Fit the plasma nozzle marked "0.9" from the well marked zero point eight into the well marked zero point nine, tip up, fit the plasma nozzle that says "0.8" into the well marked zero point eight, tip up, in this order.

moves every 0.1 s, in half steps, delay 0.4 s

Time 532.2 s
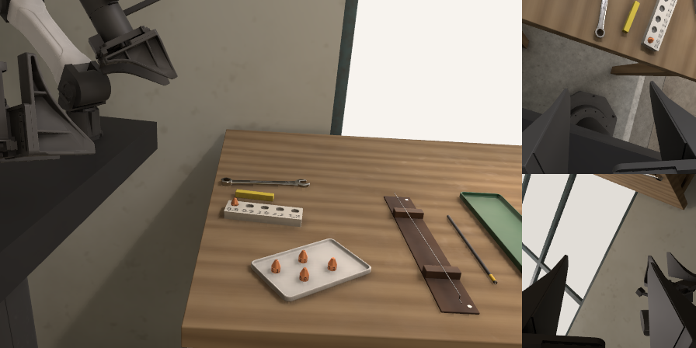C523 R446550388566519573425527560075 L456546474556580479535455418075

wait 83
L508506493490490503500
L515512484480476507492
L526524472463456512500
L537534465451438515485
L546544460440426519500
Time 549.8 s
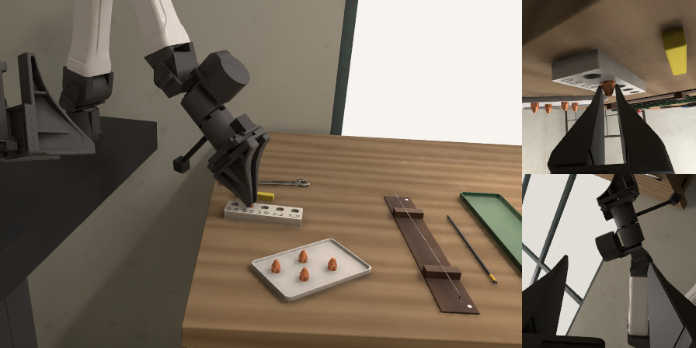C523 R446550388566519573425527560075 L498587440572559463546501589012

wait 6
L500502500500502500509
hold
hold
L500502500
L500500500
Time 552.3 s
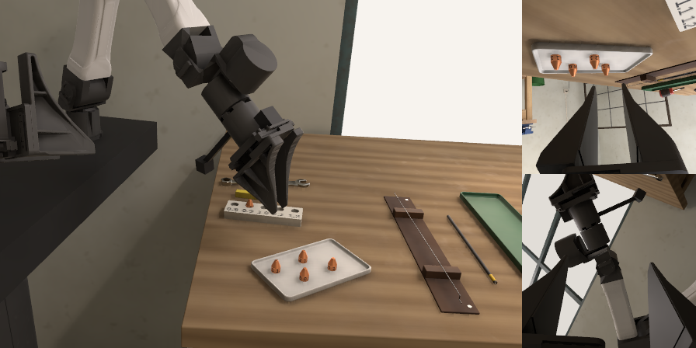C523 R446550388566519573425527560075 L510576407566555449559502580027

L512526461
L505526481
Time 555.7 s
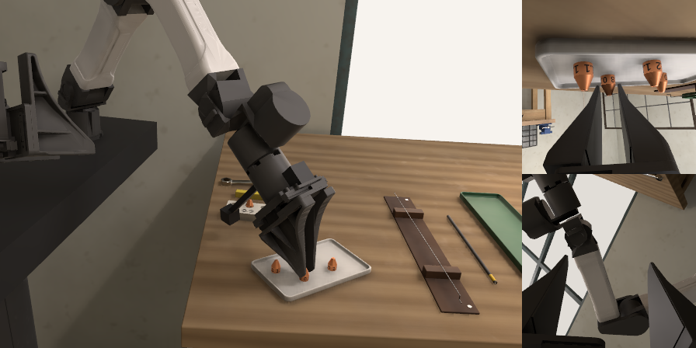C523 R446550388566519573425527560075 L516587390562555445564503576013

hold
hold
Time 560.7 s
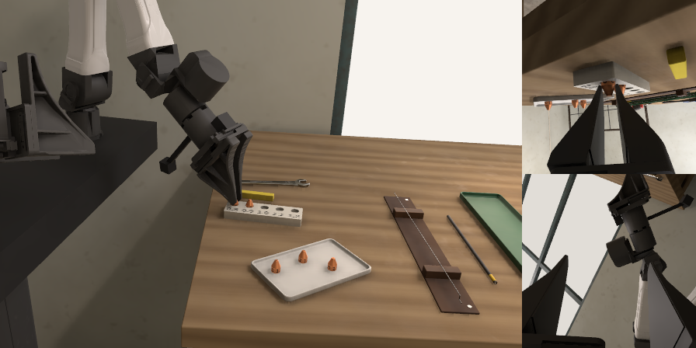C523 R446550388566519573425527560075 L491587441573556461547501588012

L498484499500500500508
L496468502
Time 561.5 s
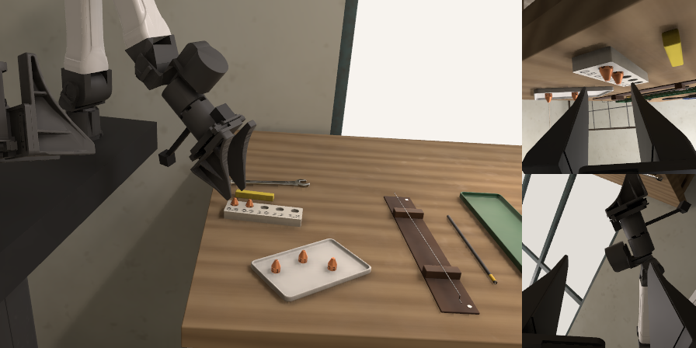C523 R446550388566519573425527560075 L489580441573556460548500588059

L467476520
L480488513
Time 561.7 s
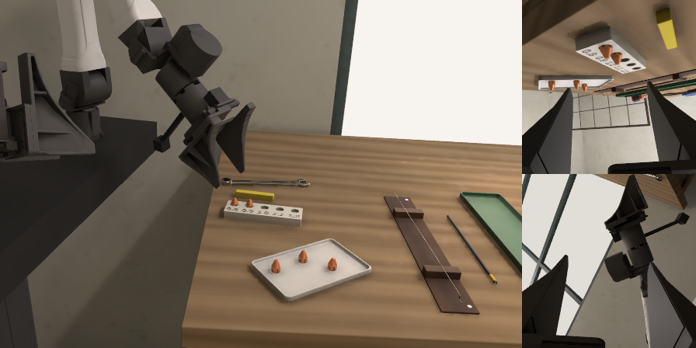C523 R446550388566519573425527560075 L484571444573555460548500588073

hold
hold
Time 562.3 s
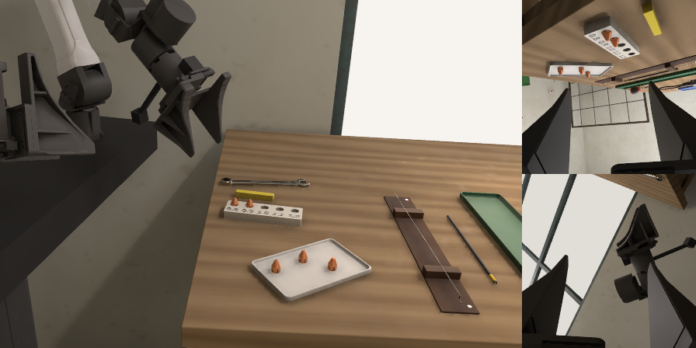C523 R446550388566519573425527560075 L476565448573556460548500588073

hold
hold
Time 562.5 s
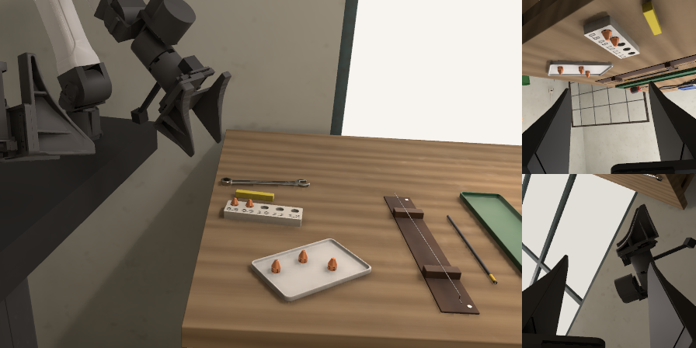C523 R446550388566519573425527560075 L476565448573556460548500588073

hold
hold
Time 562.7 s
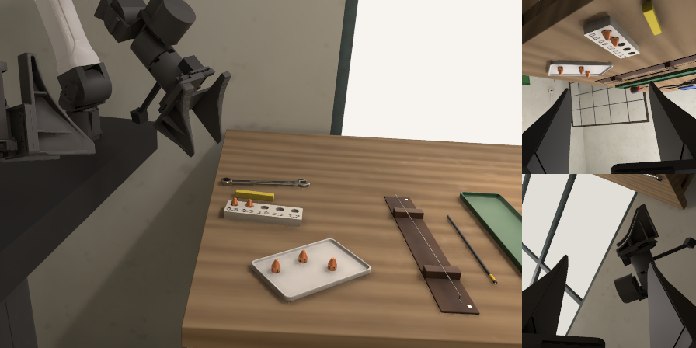C523 R446550388566519573425527560075 L476565448573556460548500588073

hold
hold
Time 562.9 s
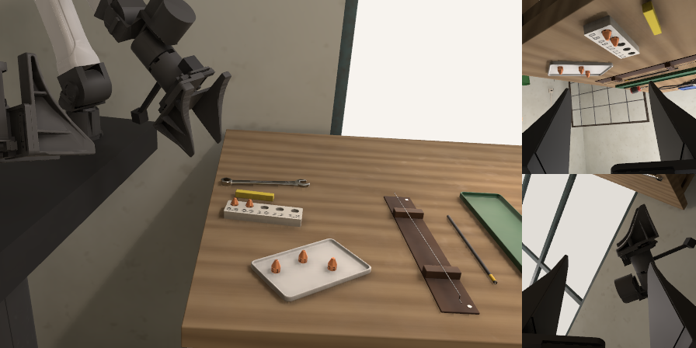C523 R446550388566519573425527560075 L476565448573556460548500588073

hold
hold
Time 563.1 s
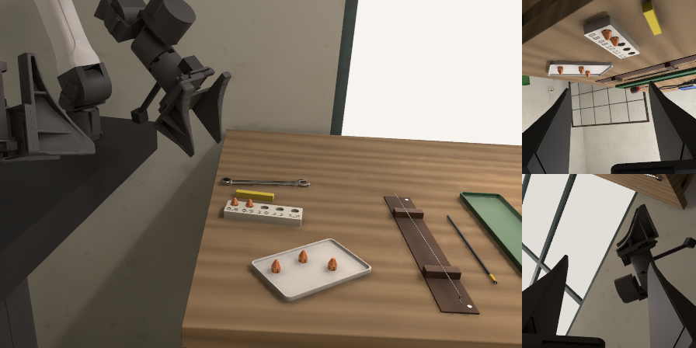C523 R446550388566519573425527560075 L476565448573556460548500588073

done
